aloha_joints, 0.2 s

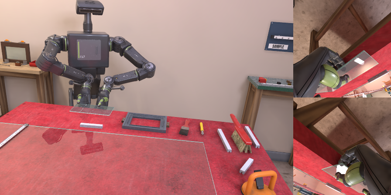R joints 81 12 -125 118 26 -102 -43, 440 -97 2, 96 -29 0, 0 0 -100, 22, tips 15 29 124, 21 66 125, 4 66 126, -12 66 122, -28 69 110. L joints 61 35 -98 115 5 -56 -103, 494 19 -2, 87 -50 0, 0 0 100, 22, tips 15 -29 124, 21 -66 125, 4 -65 125, -13 -66 121, -28 -68 109. Torso joints 348. Base. Camera 1873 -162 593, -89 30 -35, 30 95 7
[1.063, 0.612, -1.716, 2.011, 0.082, -0.977, -1.794, 0.23, 0.015, -0.029, 0.124, 0.021, -0.066, 0.125, 0.004, -0.065, 0.125, -0.013, -0.066, 0.121, -0.028, -0.068, 0.109, 1.420, 0.207, -2.174, 2.054, 0.445, -1.774, -0.746, 0.23, 0.015, 0.029, 0.124, 0.021, 0.066, 0.125, 0.004, 0.066, 0.126, -0.012, 0.066, 0.122, -0.028, 0.069, 0.110, 0.348, 0.000, 0.000, 0.000]

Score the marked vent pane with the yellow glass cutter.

[1.065, 0.611, -1.715, 2.009, 0.085, -0.975, -1.795, 0.23, 0.015, -0.028, 0.124, 0.021, -0.065, 0.125, 0.004, -0.065, 0.124, -0.013, -0.066, 0.121, -0.027, -0.068, 0.109, 1.412, 0.214, -2.168, 2.052, 0.436, -1.775, -0.756, 0.23, 0.015, 0.028, 0.124, 0.021, 0.066, 0.125, 0.004, 0.066, 0.125, -0.012, 0.066, 0.122, -0.027, 0.069, 0.110, 0.349, 0.000, 0.000, 0.000]
